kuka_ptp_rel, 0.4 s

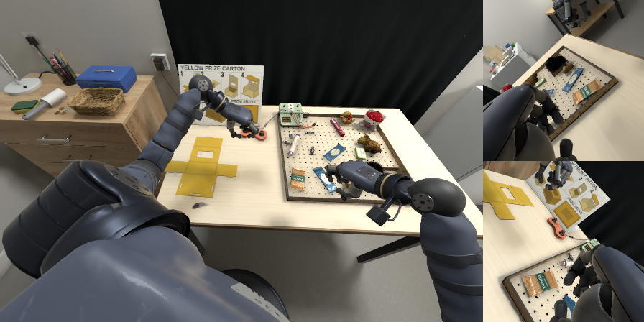R joints 35 23 -38 111 55 -72 -13, 490 0 924, 9 20 -98, 41 88 22, 10, tips 18 29 106, 18 65 107, 6 43 74, -10 40 66, -21 39 60. L joints 18 40 8 97 85 -93 -54, 490 326 922, 9 -19 -98, -41 89 -21, 10, tips 18 -29 106, 18 -65 107, 6 -44 74, -10 -40 66, -22 -39 60. Torso joints 689. Head 38 52. Camera 110 46 1393, 49 38 -79, 61 -79 0

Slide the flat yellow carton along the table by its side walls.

R: PTP_REL {A1 -0.03, A2 -0.07, A3 -0.06, A4 -0.05, A5 -0.08, A6 0.06, A7 0.01}
R: GRIP(10.4)
L: PTP_REL {A1 0.06, A2 0.07, A3 0.03, A4 -0.04, A5 0.06, A6 -0.08, A7 0.01}
L: GRIP(10.9)
